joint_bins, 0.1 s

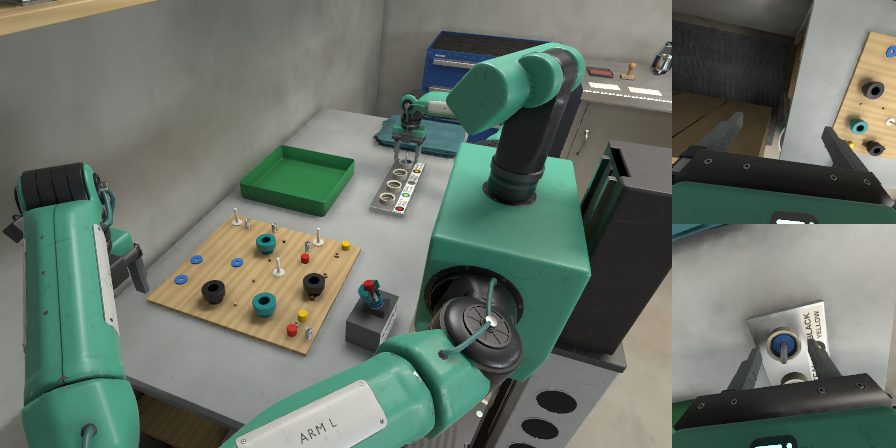R joints 92 104 -99 91 -91 83 -100, 345 -744 55, -1 0 -100, -100 6 1, 64. L joints 105 57 -85 99 -79 106 -136, 570 339 278, 1 0 -100, 0 -100 0, 110. Torso joints 538. Camera 118 619 767, 27 -75 -60, -94 -35 2

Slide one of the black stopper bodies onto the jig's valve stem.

128 129 133 130 128 133 129 148 128 128 128 128 128 128 128 255 128
